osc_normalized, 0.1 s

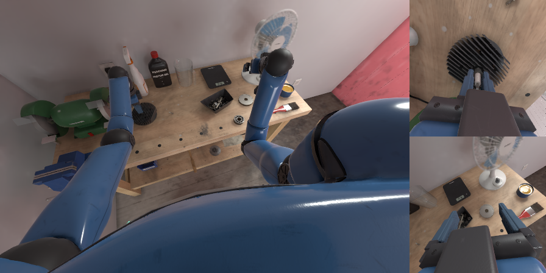R 553 -416 1178, 71 -30 -64, -39 -92 0, 94. L 707 166 952, 0 0 -100, -99 -11 0, 21. Camera 93 -21 1585, 46 -15 -88, -32 -95 0

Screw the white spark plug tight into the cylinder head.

[0.000, 0.000, 0.000, 0.000, 0.000, 0.000, -1.00, 0.001, 0.000, 0.004, 0.000, 0.000, 0.333, 0.55]
